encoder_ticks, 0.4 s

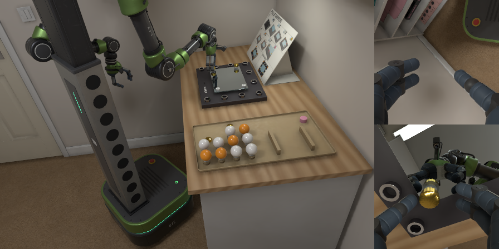R joints -10 5 96 16 -64 155, 549 -108 871, 0 0 -100, -84 -54 0, 50, tips 0 -35 145, 12 33 146, -12 33 146. L joints -1 -51 132 0 -97 1, 164 220 842, 39 0 -92, -92 0 -39, 46, tips 0 32 145, 12 -31 147, -12 -30 147. Torso joints 692. Base. Camera -439 -1171 1594, 46 65 -61, 75 -65 -12
1932,2109,3140,2231,1315,3813,50,0,-35,145,12,33,146,-12,33,146,2038,1464,3545,2051,942,2057,46,0,32,145,12,-31,147,-12,-30,147,692,0,0,2048

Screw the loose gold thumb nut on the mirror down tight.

1974,2178,3044,2456,1130,3369,34,0,-26,145,12,25,146,-12,25,146,2038,1464,3545,2051,942,2056,46,0,33,146,12,-31,147,-12,-31,146,692,0,0,2048
